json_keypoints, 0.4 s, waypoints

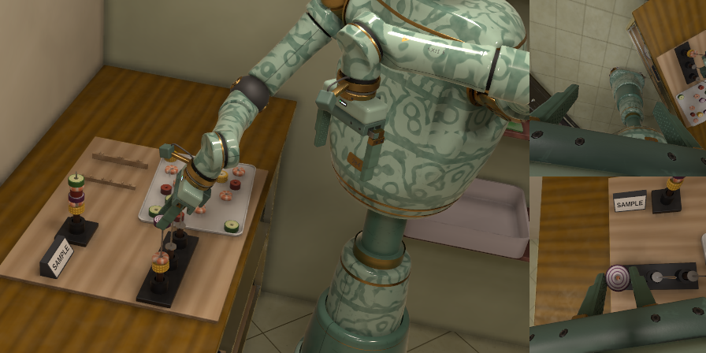R 520 -163 222, 40 -29 -87, -59 -81 0, 34. L 410 211 560, 0 0 -100, 0 -100 0, 110. Base. Camera 1271 1033 1254, -54 -64 -54, -80 58 12
{"right": {"points": [471.7, -127.9, 325.9, 536.2, -141.1, 222.0, 504.2, -184.8, 221.8]}, "left": {"points": [409.9, 210.8, 680.0, 409.8, 145.8, 560.0, 409.8, 275.8, 560.0]}, "base": [0.0, 0.0, 0.000]}

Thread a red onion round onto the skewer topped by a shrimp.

{"right": {"points": [470.1, -127.1, 307.7, 532.9, -142.5, 203.8, 504.1, -181.9, 203.6]}, "base": [0.1, -0.1, 0.000]}
